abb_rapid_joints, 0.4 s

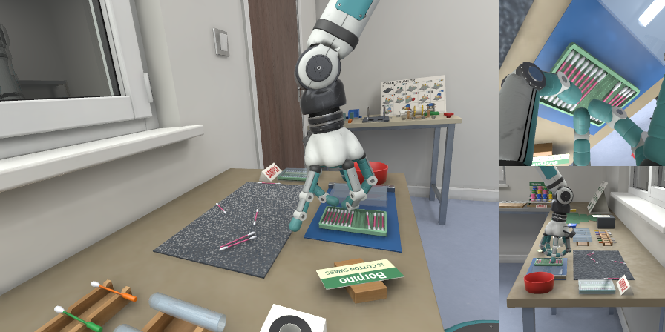R joints -29 30 117 2 42 -145, 428 210 31, -15 -6 -99, -98 14 14, 13, tips 0 -15 133, 113 -36 129, 9 12 133, -9 12 133, -110 -35 132. Torso joints 588. Base. Camera 300 669 246, 57 -78 -25, -82 -57 -11
MoveAbsJ [-28.8,29.9,117.2,2.0,41.9,-144.7], vmax, fine, tool0;
g_MoveTo 13.3;
Set_thumb [0.0,-14.6,132.8];
Set_index [112.9,-36.4,129.0];
Set_middle [8.7,11.6,132.9];
Set_ring [-8.8,12.0,132.8];
Set_little [-110.2,-35.4,131.7];
Set_torso [588.3];
Set_base [0.0,0.0,0.0];

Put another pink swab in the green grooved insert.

MoveAbsJ [-26.1,32.3,111.9,7.1,41.0,-112.8], vmax, fine, tool0;
g_MoveTo 13.5;
Set_thumb [0.0,-14.7,132.8];
Set_index [113.0,-36.3,128.9];
Set_middle [9.3,11.7,132.9];
Set_ring [-8.9,11.9,133.3];
Set_little [-114.2,-37.5,127.7];
Set_base [-0.1,0.0,0.0];
